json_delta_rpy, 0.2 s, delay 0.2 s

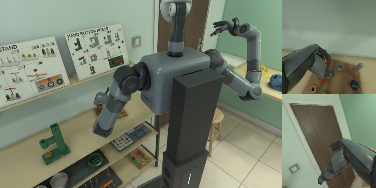R 315 -502 637, 78 46 -42, 59 -75 29, 96, tips 17 -13 122, 29 106 123, 6 107 125, -18 107 121. L 605 211 100, 28 -52 -80, -80 -59 10, 17, tips 17 -23 124, 26 -70 125, 6 -44 74, -13 -40 66. Base. Camera -571 483 946, 75 -38 -54, -46 -89 -1

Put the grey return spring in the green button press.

{"left": {"position": {"x": 5.0, "y": -5.0, "z": -6.5}, "rotation": {"roll": 0.2, "pitch": 0.0, "yaw": -0.5}}}
